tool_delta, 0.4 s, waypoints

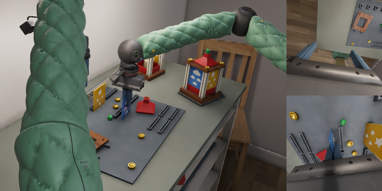R -9 645 1098, 0 100 0, -94 0 35, 3. L -145 370 663, 0 100 0, 52 0 85, 110. Base. Camera 709, 4 48 87, 100 -8 0

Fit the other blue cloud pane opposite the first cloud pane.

R496500476500500500497 L500500500 B500500500
